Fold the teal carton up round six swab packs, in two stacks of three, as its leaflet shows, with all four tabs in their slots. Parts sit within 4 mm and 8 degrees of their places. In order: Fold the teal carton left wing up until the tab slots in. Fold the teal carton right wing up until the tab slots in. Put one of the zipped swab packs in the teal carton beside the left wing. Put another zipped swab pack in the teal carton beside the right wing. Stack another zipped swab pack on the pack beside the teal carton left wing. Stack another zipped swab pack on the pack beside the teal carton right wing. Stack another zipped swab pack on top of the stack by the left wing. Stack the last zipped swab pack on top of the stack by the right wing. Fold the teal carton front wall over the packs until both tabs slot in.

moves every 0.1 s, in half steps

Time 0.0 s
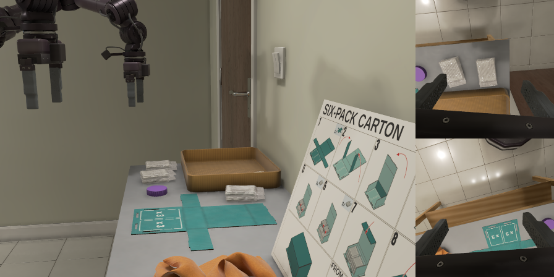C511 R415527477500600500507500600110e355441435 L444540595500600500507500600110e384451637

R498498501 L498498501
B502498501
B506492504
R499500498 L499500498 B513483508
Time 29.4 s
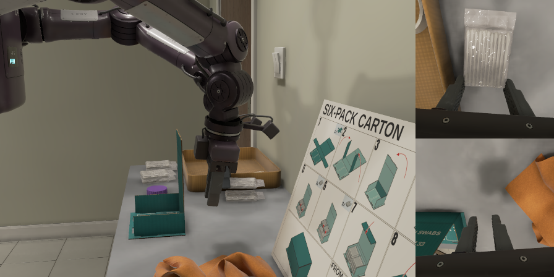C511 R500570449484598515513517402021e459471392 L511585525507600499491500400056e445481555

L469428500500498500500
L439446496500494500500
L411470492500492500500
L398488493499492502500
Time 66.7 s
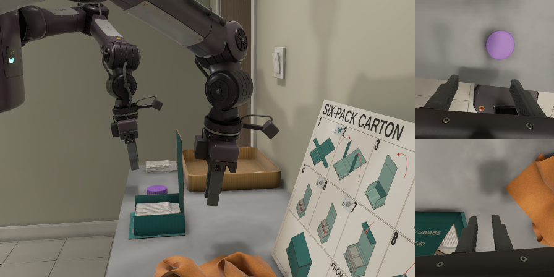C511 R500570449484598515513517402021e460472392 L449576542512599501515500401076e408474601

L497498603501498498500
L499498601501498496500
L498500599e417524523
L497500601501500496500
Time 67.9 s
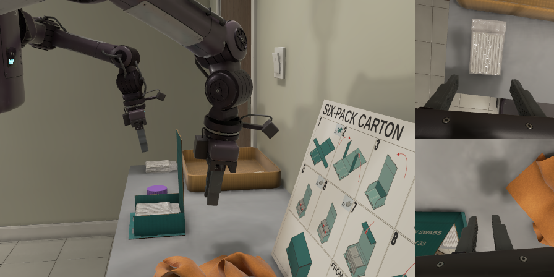C511 R500570449484598515513517402021e460472392 L449576596517599502515499401076e369484610

hold
hold
hold
L499498496
L500496494
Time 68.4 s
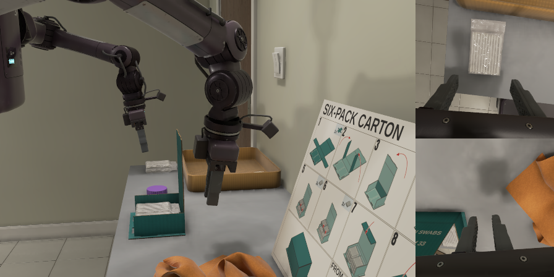C511 R499570449484598515513517402021e460472392 L449576596517599502515500401076e369484610

hold
L499498498
hold
L498500499
L500514500
L502532499
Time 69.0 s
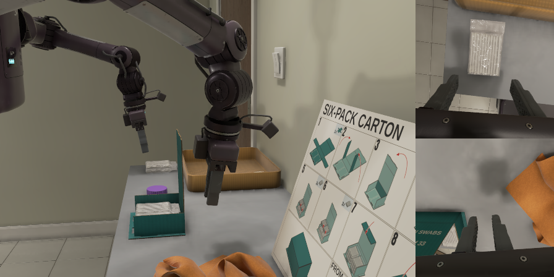C511 R499570449484598515513517402021e460472392 L449577596517599502515500401076e370484610

L502542501501498498500
L500546500
L498542499
L499532498
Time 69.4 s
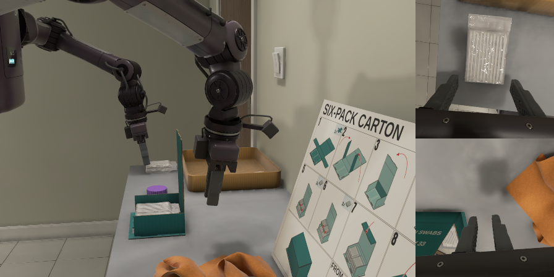C511 R500570449484598515513517402021e460472392 L450587596517598502516500401076e373484610

L499518498
hold
hold
L497496497500500500475
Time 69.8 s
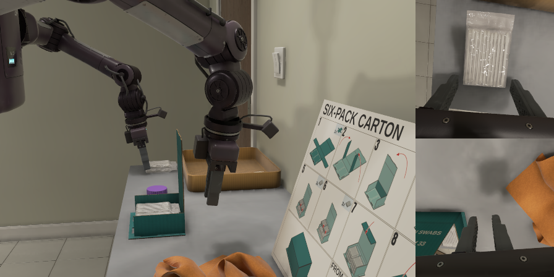C511 R500570449484598515513517402021e460472392 L450590596518598503516500401076e374485610

hold
hold
hold
hold
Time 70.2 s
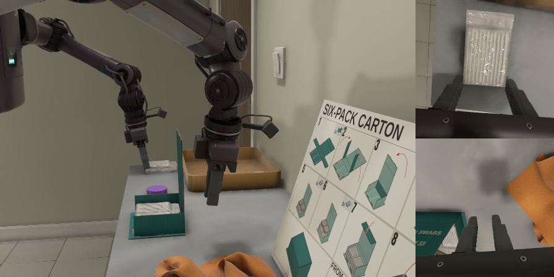C511 R500570449484598515513517402021e460472392 L450590596517598502516500401062e374485610

hold
hold
hold
L498476499
L499452498
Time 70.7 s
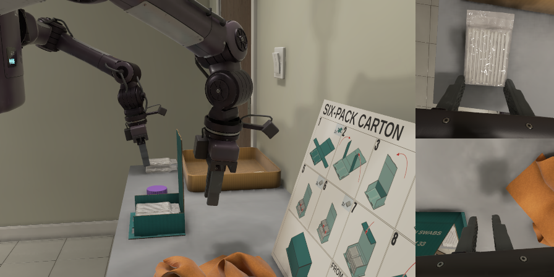C511 R500570449484598515513517402021e460472392 L450587596518598502516500401056e373485610

L497436487
L500432471
L499446442
L500466415
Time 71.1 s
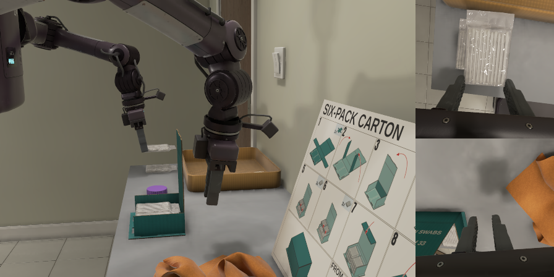C511 R499570449484598515513517402021e460472392 L450574587518598503516500401056e371484610

L502482401502502501500
L499494396
L499498398e575484489
L499496396
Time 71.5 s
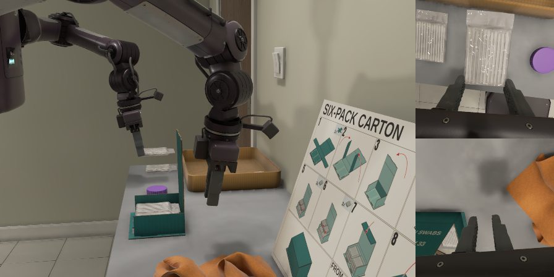C511 R500570449484598515513517402021e460472392 L450573564518598503515501401056e384481609

L499496396498502499500
L497498396
L499496398
L499496398
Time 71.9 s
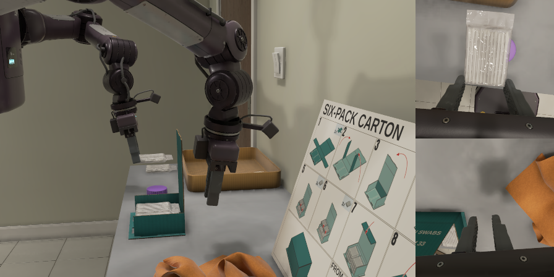C511 R500570449484598515513517402021e460472392 L451573541518598503515500401056e405480603

L499496396e605490435
L499496396500502500500e602486424
L499496396e594480414
L499496398e584480405
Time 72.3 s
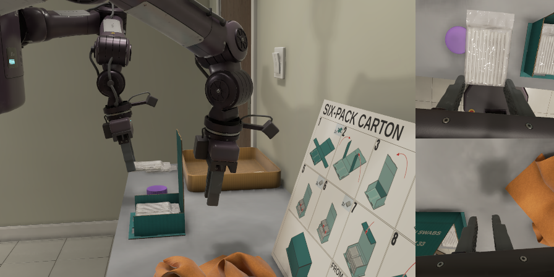C511 R500570449484598515513517402021e459472392 L451572518518598503514500401056e427477586

L499496398e574472396
L498498400e562482395
L500510407e549504405
L504522418
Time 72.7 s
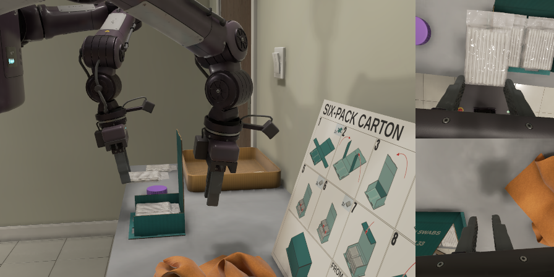C511 R500570449484598515513517402021e460472392 L451574496517598503514500401056e442474563

L504526439
L504526462498502499500
L500516484
hold
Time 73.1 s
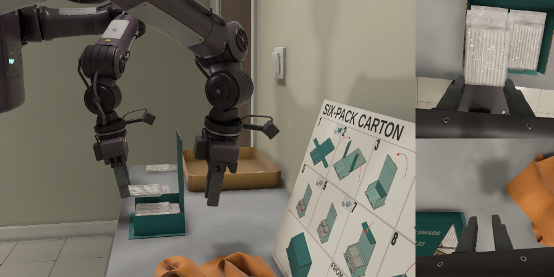C511 R500570449484598515513517402021e460472392 L452578489517598502513500401056e445478553

L498498501
hold
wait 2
L499498504
hold
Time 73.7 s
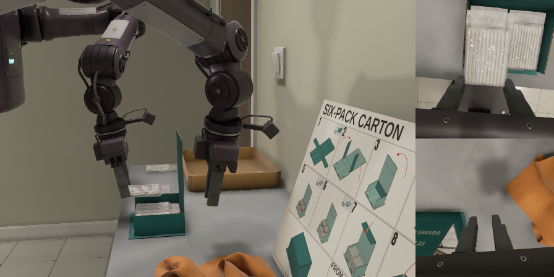C511 R500570449484598515513517402021e459472392 L453578489518598502513500401056e445478553

hold
hold
L499518502
L501538502
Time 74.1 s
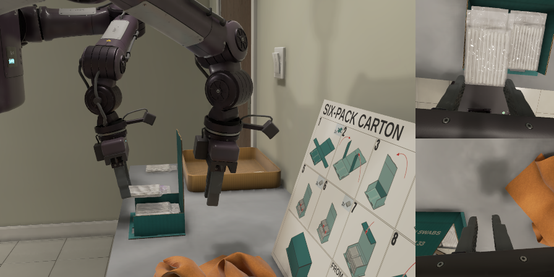C511 R500570449484598515513517402021e460472392 L453580489518598502513500401056e445479553

L501538502
L501528502500500500510
L499514502500500500508
hold
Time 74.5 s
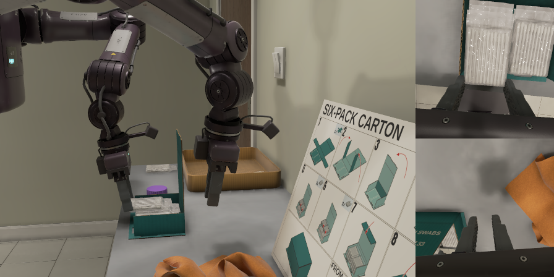C511 R500570449484598515513517402021e460472392 L453586489517598502513500401060e446483552

hold
L494498500
L482498499
L470498496
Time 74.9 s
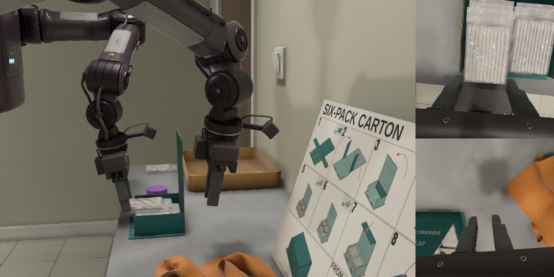C511 R500570449484598515513517402021e459472392 L452586489517598502513500401064e446483552

L478500482500502500500
L492500467
L502498461500502500500
L509498465
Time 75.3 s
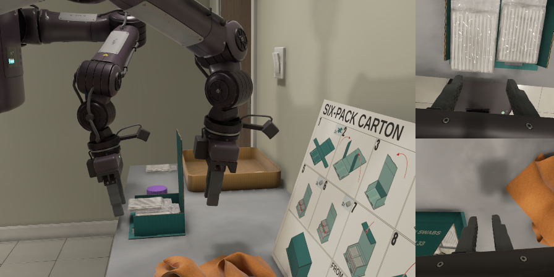C511 R500570449484598515513517402021e460472392 L450586483517598502512500401064e447485546

L517500482
L523500500
L521498506e501492504
L517498505
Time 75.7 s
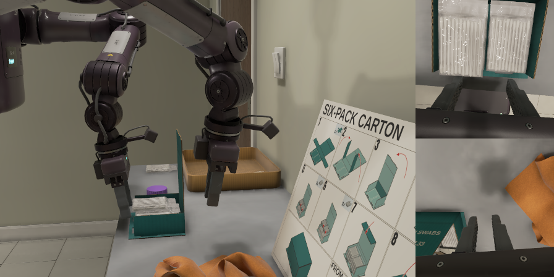C511 R500570449484598515513517402021e460472392 L455586481517599502512500401064e447484544

hold
hold
L498498501
hold
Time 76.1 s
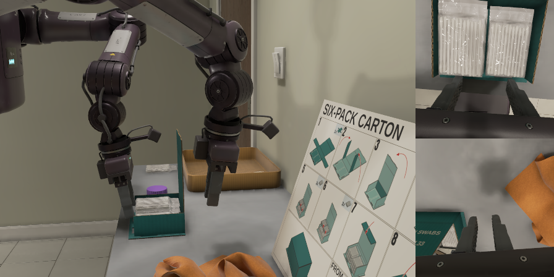C511 R500570449484598515513517402021e459472392 L456586481517598502512500401064e447484544

hold
hold
L486482505500500500512
L474466512
L471458538
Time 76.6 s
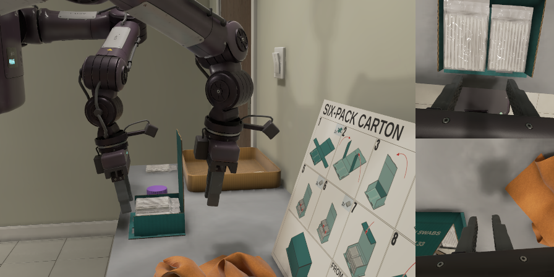C511 R500570449484598515513517402021e459472392 L453583482517598502511500401064e447482546

L475460568
L484470589
L492486599
L497496601500498500500e458484592
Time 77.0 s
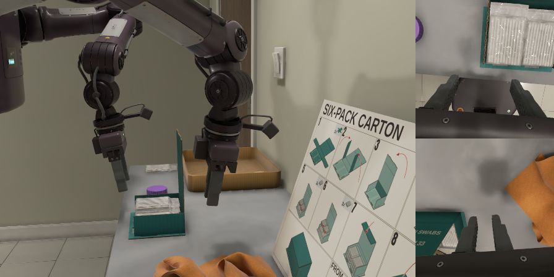C511 R500570449484598515513517402021e460472392 L450576500517598502512500401076e441477565

L499498601e448484592
L497498601e438490591
L497498601502498501500e430494589
L499498601e421496584
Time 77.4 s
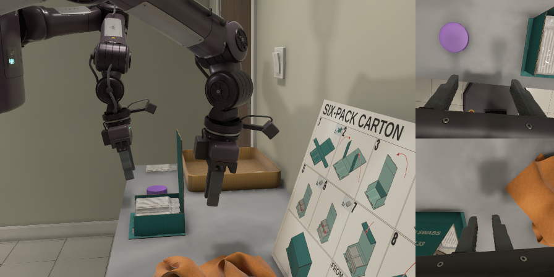C511 R500570449484598515513517402021e459472392 L450576522517598502513500401076e428474585

L499500601e415498576
L499500601500498500500e406502572
L499498601e402516563
L499498601e401522552
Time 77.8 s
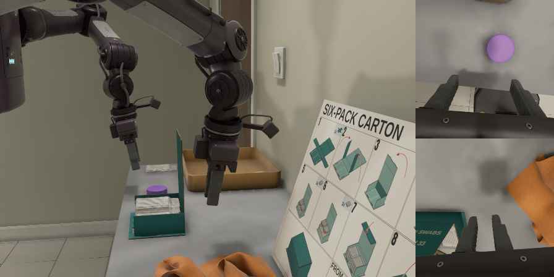C511 R500570449484598515513517402021e459472392 L450576545517598502514500401076e406475602

L499500601e402522542
L500500599500498500500e411522530
L500498599e422522520
L499498601
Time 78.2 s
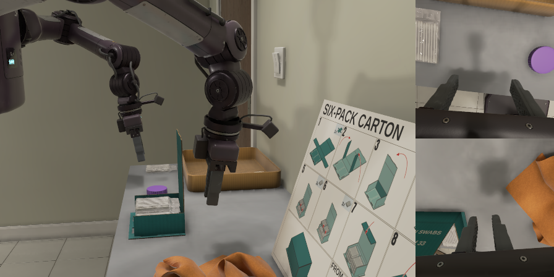C511 R499570449484598515513517402021e459472392 L451576568517598502515499401076e384480609

L500498599
L501498596
L501498589502498499500
L500498570
